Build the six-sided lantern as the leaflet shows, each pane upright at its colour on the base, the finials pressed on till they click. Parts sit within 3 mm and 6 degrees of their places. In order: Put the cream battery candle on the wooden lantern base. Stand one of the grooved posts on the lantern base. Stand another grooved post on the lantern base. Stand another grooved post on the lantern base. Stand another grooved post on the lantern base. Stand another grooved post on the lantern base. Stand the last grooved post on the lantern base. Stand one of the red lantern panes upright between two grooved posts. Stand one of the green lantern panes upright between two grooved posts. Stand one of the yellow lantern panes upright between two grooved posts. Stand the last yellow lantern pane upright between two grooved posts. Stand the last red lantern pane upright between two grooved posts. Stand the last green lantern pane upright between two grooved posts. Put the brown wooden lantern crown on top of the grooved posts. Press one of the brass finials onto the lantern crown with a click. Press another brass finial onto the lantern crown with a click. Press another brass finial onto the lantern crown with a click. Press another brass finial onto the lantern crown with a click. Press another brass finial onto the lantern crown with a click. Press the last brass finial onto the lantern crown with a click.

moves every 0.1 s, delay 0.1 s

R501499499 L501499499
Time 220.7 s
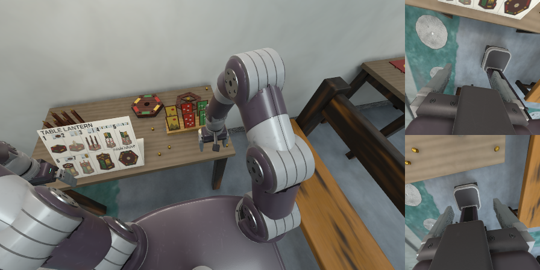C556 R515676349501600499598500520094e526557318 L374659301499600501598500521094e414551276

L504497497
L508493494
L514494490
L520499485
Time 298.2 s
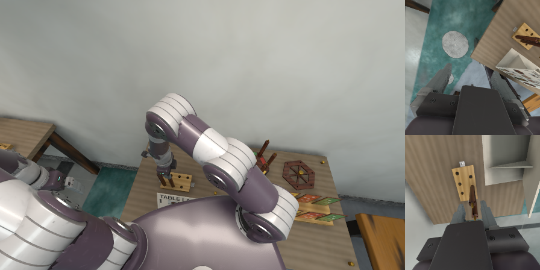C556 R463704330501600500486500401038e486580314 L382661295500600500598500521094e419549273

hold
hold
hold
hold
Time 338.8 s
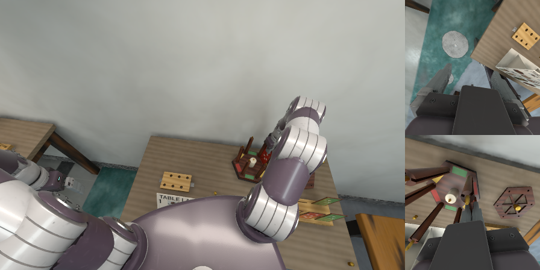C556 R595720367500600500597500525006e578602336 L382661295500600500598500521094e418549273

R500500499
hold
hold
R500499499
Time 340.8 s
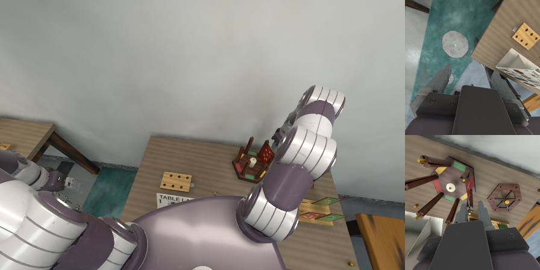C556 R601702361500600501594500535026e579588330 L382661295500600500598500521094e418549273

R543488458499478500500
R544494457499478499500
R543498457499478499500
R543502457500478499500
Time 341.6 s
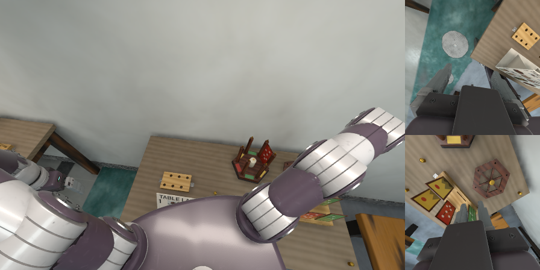C556 R636701327499600501554500584026e600586308 L382661295500600500598500521094e417549273

R541518459500479498500
R539520460500480498500
R537521463499481498500
R527520472499485499500
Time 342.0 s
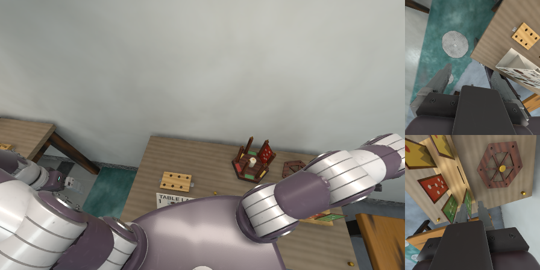C556 R652709311499600501526499596026e610596297 L382661295500600500598500521094e417549273

R517517482500491499500
R508510492500496499500
hold
hold
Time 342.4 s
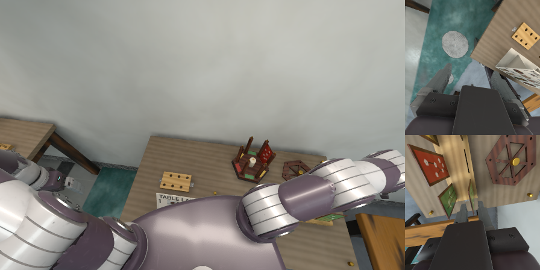C556 R659715304499600501515500599026e614605292 L382661296500600500598500521094e417549273

hold
R499499499
hold
hold
hold
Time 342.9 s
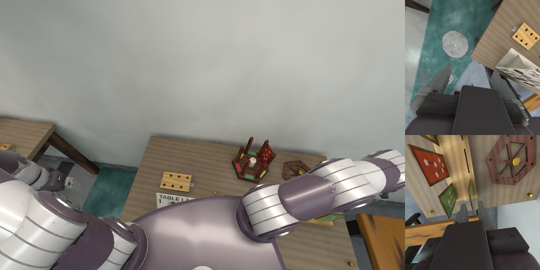C556 R659715304500600500515500599026e615605292 L382661295500600500598500521094e417549273

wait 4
R499499500
hold
hold
hold
R499511500
R499523499500499499500
R499528499
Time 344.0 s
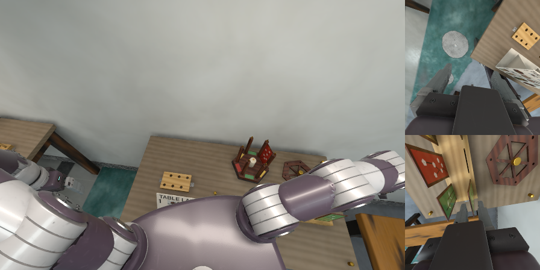C556 R659719304499600500515500599026e615607292 L382661295500600500598500521094e417549273

R499525500
R499515500
hold
hold
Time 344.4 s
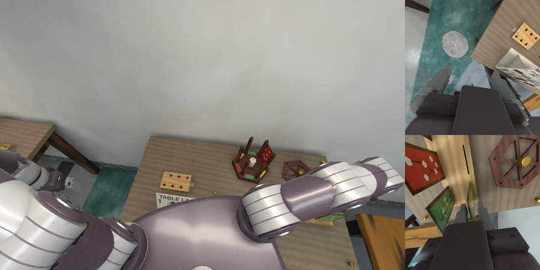C556 R658727304500600500514500599026e615616292 L382661295500600500598500521094e417549273

hold
R499499499500500500474
hold
hold
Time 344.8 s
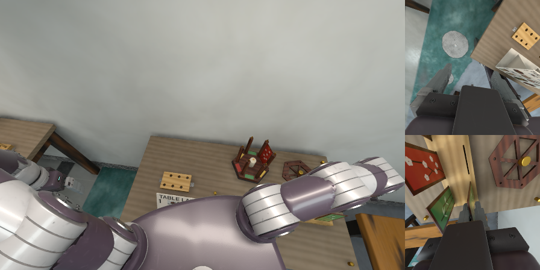C556 R659727304500600500514500599006e616616292 L382661295500600500598500521094e417549273

hold
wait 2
R499489500
R499479500
R496475503
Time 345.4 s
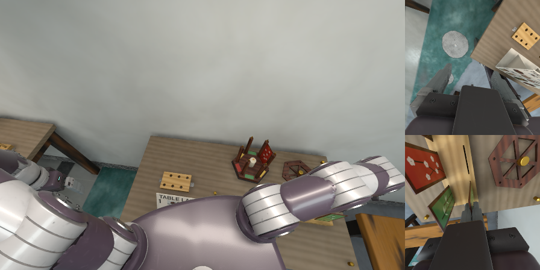C556 R659725304501600500514500599006e615614292 L382661295500600500598500521094e417549273

R491474507
R483468516500501500500
R474461524
R467456529500501501500
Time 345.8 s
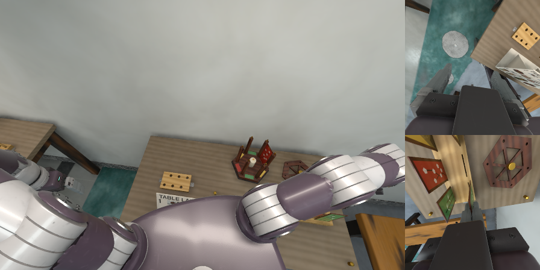C556 R654712309501600500515499599006e613602295 L382661296500600500598500521094e417549273

R465455531500502502500
R465455532
R464456532500501502500
R464457533500502501500
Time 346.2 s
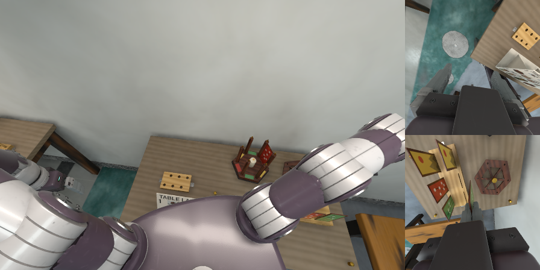C556 R640694322501600500517500599006e603584301 L382661295500600500598500521094e418549273

R463459535
R461462536501502501500
R459465538
R458469540500502502500
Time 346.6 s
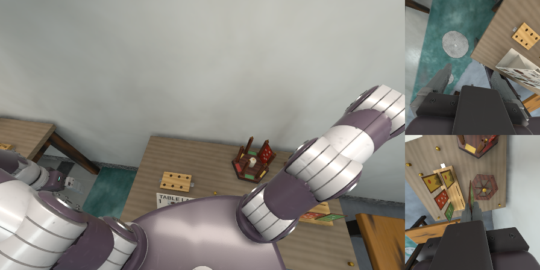C556 R625677337502600500520499598006e589570307 L382661295500600500598500521094e418549273

R456474541500502502500
R455481542500502501500
R454487543501502501500
R453493544501502501500
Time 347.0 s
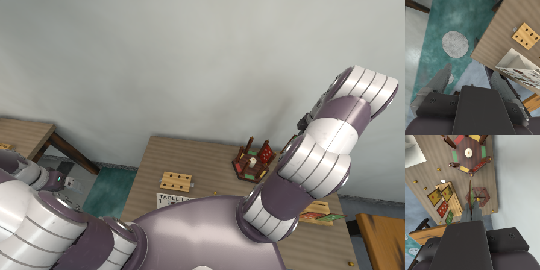C556 R607668355501600500523500597006e576563313 L382661295500600500598500521094e418549273

R453497544501502501500
R455501543501502501500
R458504540501502501500
R469509529
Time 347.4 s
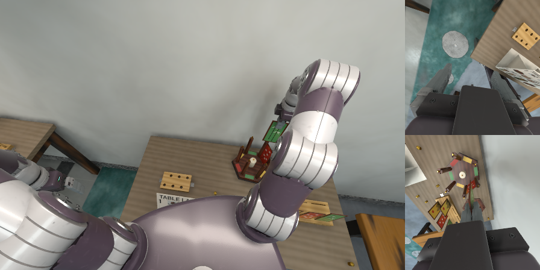C556 R588667373501600500526500597006e567565322 L382661295500600500598500521094e418549273

R482511516501501501500
R493507506
R499502500
hold
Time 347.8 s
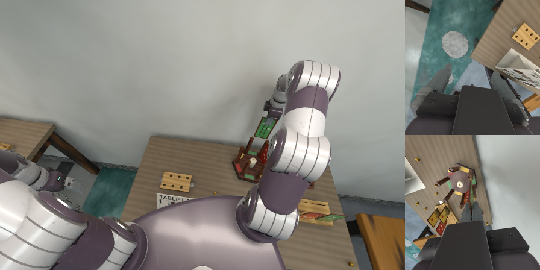C556 R582671379501600500527499596006e563569328 L382661295500600500598500521094e418549273

hold
hold
hold
hold
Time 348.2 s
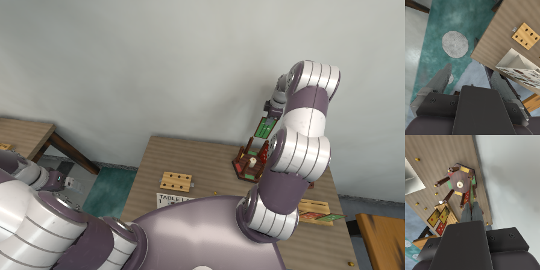C556 R582671379500600501527499596006e563569328 L382661295500600500598500521094e418549273

hold
R501499499
hold
hold
hold
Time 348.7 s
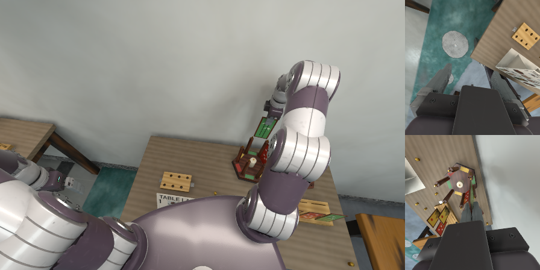C556 R582671380500600501527499596006e563569328 L382661295500600500598500521094e418549273

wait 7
R502505499
R503510499
R502513499
R501512500
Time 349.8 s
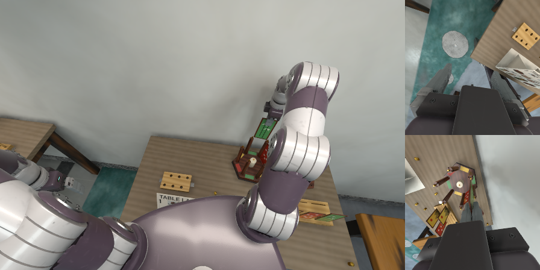C556 R582673380500600500527500596006e564571329 L382661295500600500598500521094e418549273

R500509499
R500505499
R500504499
R500503499
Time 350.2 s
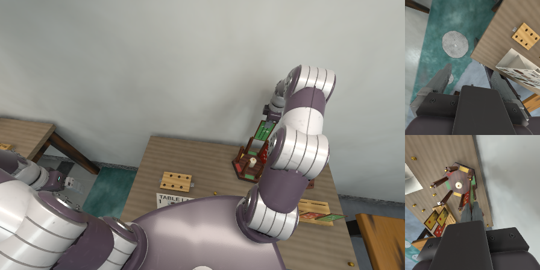C556 R583678380500600500527500596006e564573330 L382661295500600500598500521094e418549273

R500502499
hold
hold
hold
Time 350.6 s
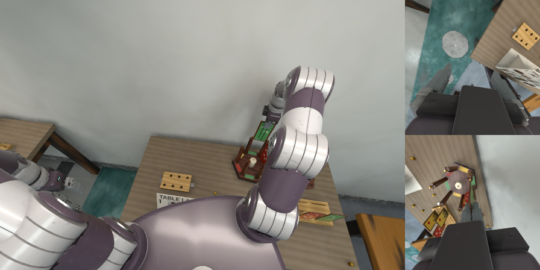C556 R583679380500600501527499596006e564574331 L382661295500600500598500521094e418549273

hold
hold
R500499498
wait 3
R500510498
R500523499
R501534499
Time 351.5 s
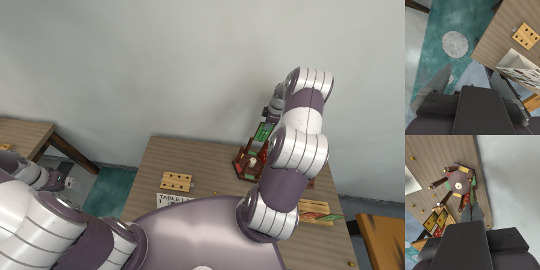C556 R583682379500600500527500596006e565575332 L382661295500600500598500521094e418549273

R501539500500500500500
R501542499
R500543499
R500543499
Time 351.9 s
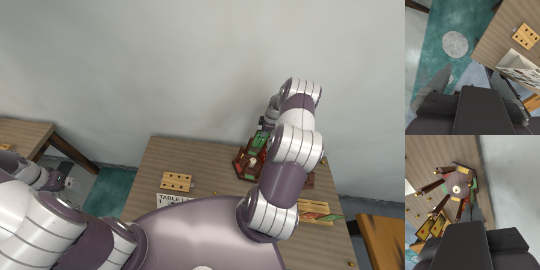C556 R583699379500600499527501596006e567586336 L382661295500600500598500521094e418549273

R500541499
R500534499
R500526499
R500519499
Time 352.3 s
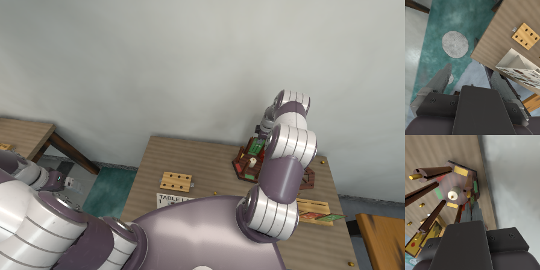C556 R582715379500600500527500596006e568600340 L382661295500600500598500521094e418549273

R500513499
R500506499
hold
hold
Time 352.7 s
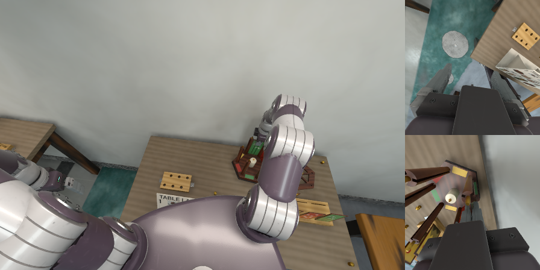C556 R583720379500600500527500596006e569605341 L382661295500600500598500521094e418549273

hold
R500500499500500500514
hold
hold
hold
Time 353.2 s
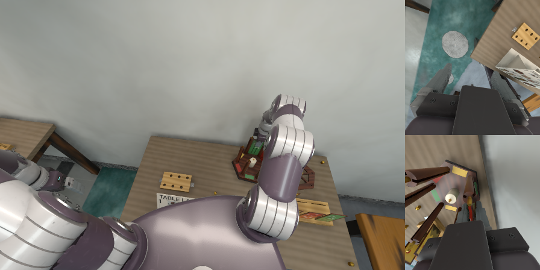C556 R582720379501600500527500596020e568605341 L382661295500600500598500521094e418549273

hold
hold
R500485499500500500506
R501471498
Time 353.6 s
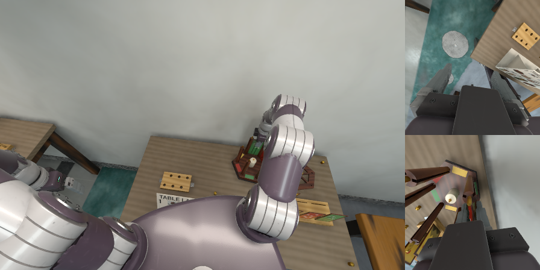C556 R582720379501600500527500596027e568605341 L382661295500600500598500521094e418549273

R503459492
R507456482500499501500
R514462465500498501500
R521474449499497500500
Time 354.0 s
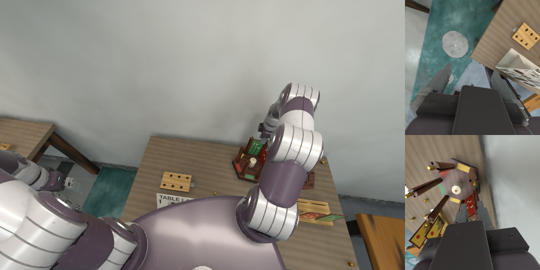C556 R585703374500600501526499597026e569591337 L382661295500600500598500521094e418549273

R525486440499497500500
R526494438499497500500
R526502438499497500500
R526508438498497500500
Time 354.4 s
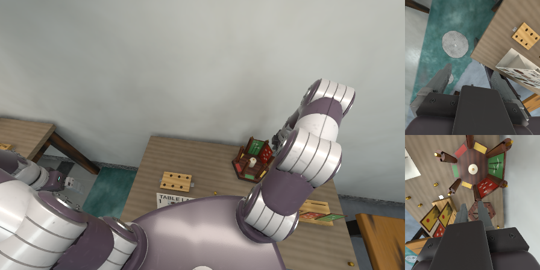C556 R594698351500600501522499598026e576579325 L382661295500600500598500521094e418549273

R526514439498497499500
R525519440499497499500
R524524442499497499500
R523526445499497500500
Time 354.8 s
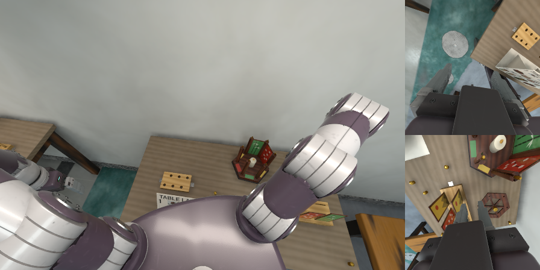C556 R605705326500600501517499598026e587580313 L382661295500600500598500521094e418549273

R517525458
R511521473499499499500
R505512487
R501504495
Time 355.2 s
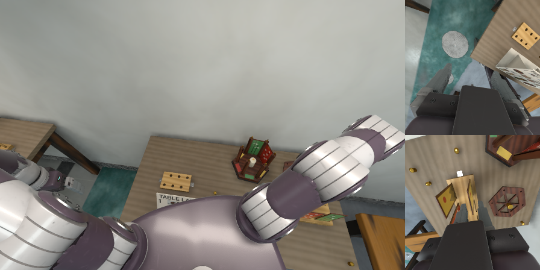C556 R610714311499600500515500599026e597588304 L382661296500600500598500521094e417549274

hold
hold
hold
hold
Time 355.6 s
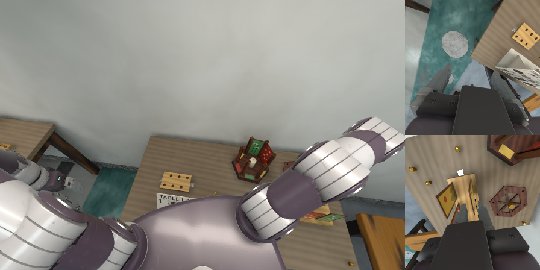C556 R611715310500600500515500599026e598589303 L382661295500600500598500521094e418549273

hold
hold
hold
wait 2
R499512501
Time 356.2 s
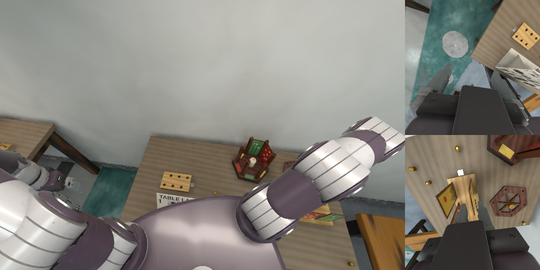C556 R611715311500600500515500599026e598589303 L382661295500600500598500521094e418549273

R498524501501500500500
R499528500
R500524500
R499514499
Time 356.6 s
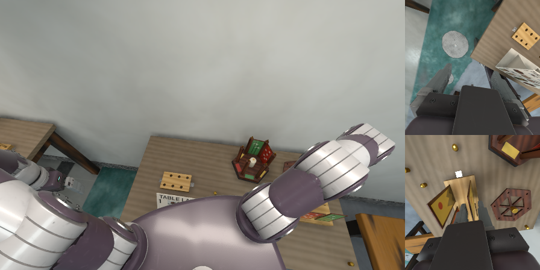C556 R611724311500600500515500599026e600596305 L382661295500600500598500521094e417549273

R499504499
hold
hold
R499499500500500500474
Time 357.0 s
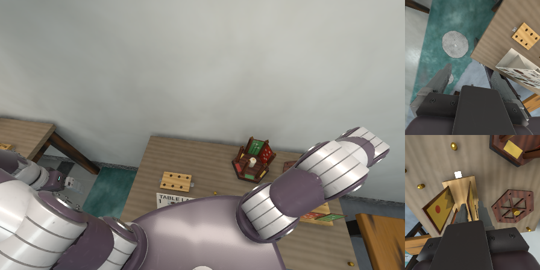C556 R610727311500600500515500599026e600600305 L382661295500600500598500521094e418549273

R500500500
hold
R500500499
hold
hold
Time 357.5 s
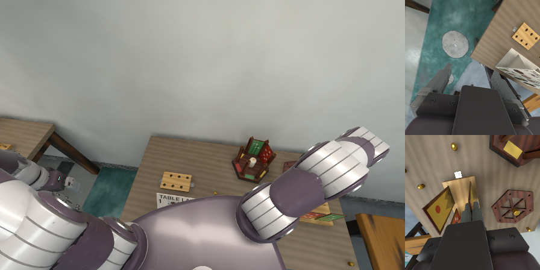C556 R611727311500600500515500599006e601600305 L382661295500600500598500521094e418549273

R500490499
R500479499
R499469500
R498462501500499500500
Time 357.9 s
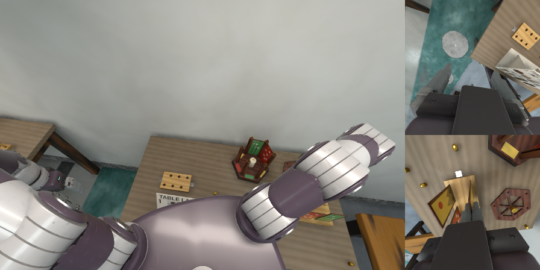C556 R610721311500600500515500599006e599596304 L382661295500600500598500521094e417549273

R495452505500498500500
R492444509500496501500
R488441514499493501500
R484442520499491501500
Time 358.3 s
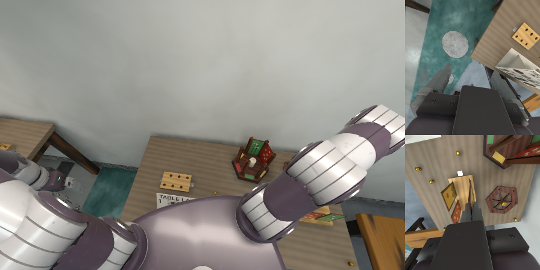C556 R608700314501600501510499599006e592578303 L382661295500600500598500521094e417549273

R480445525500490501500
R477449529500488501500
R474453533500486501500
R472456536500484502500
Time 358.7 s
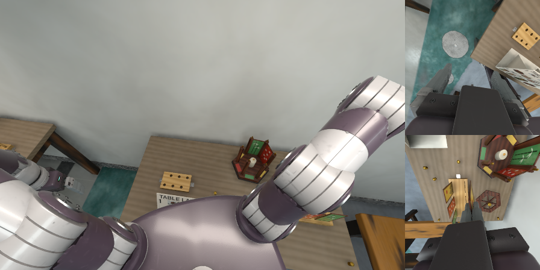C556 R601678325501600500494500600006e577560302 L382661295500600500598500521094e418549273

R470460540500483502500
R468466543500482501500
R466475546501481501500
R464485548501480501500
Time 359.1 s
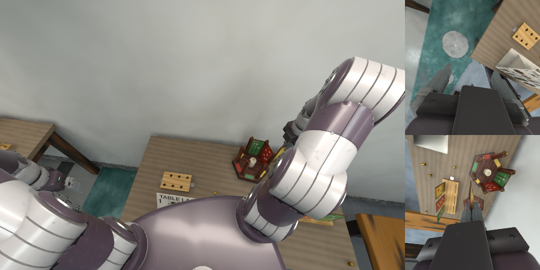C556 R588662342501600500470501595006e564552303 L382661295500600500598500521094e418549273

R464497550501479501500
R464507550500479501500
R465515549501480501500
R467519545501481501500
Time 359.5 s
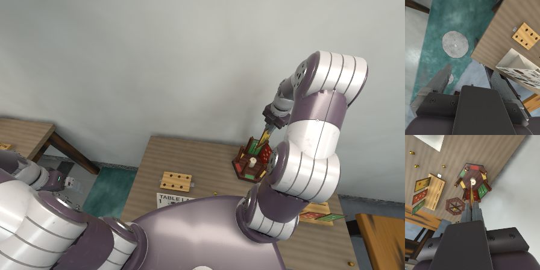C556 R573662363501600499443501582006e558555313 L382661295500600500598500521094e418549273

R476520532501487501500
R486518517501493501500
R495511506
R499503500501499500500
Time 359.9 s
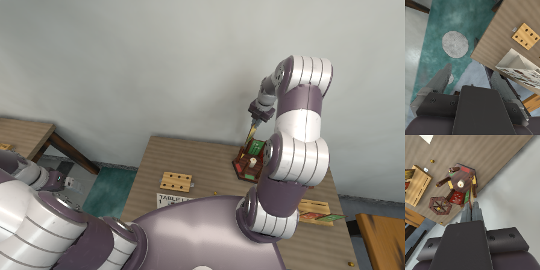C556 R565670374500600499430501572006e554564324 L382661295500600500598500520094e418549272

R500500499501499500500
hold
hold
hold
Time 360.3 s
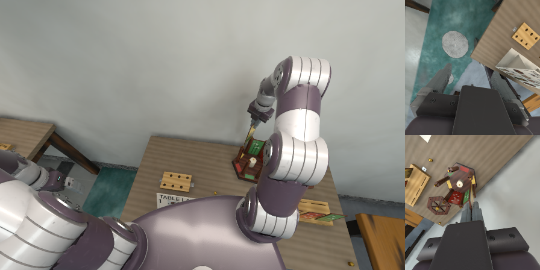C556 R565671375500600500430500571006e554564326 L382661295500600500598500521094e418549273

hold
hold
hold
hold
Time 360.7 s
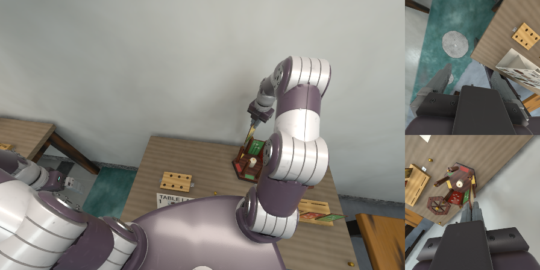C556 R565671375500600500430500571006e554564325 L382661295500600500598500521094e418549273

hold
hold
R502505499
R503510499
R503512499
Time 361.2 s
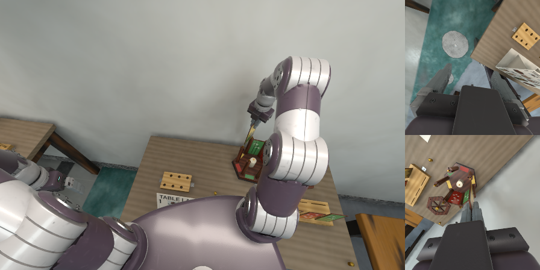C556 R565671375500600500430500571006e554565326 L382661295500600500598500521094e418549273

R502511499
R500509499
R500506499
R500505499
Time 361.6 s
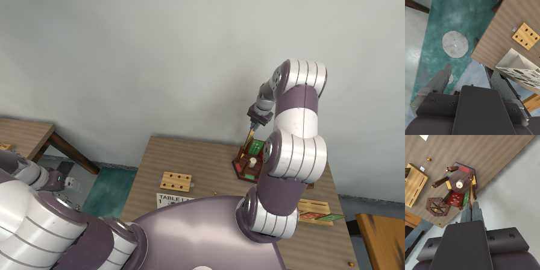C556 R565676375500600500430500571006e555568328 L382661295500600500598500521094e418549273

R501507498
hold
R501507498
hold
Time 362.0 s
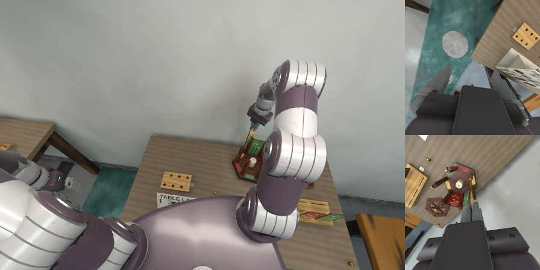C556 R566676375499600500430499571007e556568329 L382662296500600500598500521094e418549274

hold
R500499498
R500492498
R501490500
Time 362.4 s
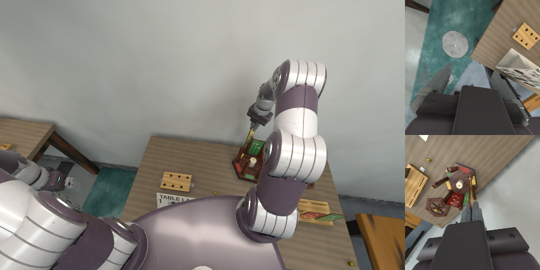C556 R565676375500600500430500571006e555568328 L382661295500600500598500521094e418549273

R501494499
hold
hold
hold
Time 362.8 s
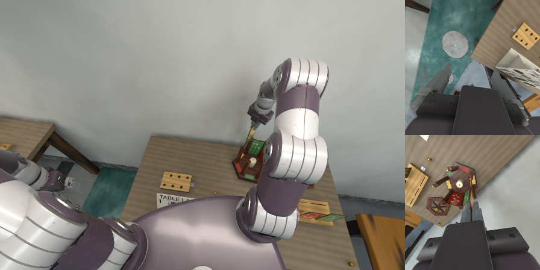C556 R565674375500600500430500571006e555566327 L382661295500600500598500521094e418549273

hold
hold
hold
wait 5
R500503500501500499500
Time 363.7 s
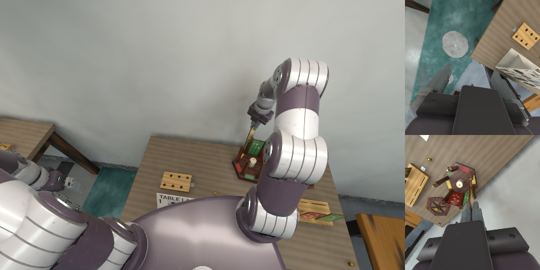C556 R565674375500600500430500571006e555566327 L382661295500600500598500521094e418549273

R500507501502501498500
R500507500
R500506499
R501506498
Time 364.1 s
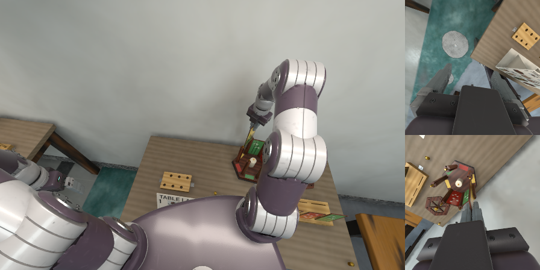C556 R565676375502600502430500572006e555567327 L382661295500600500598500521094e418549273

R501507498
R501508498
hold
hold
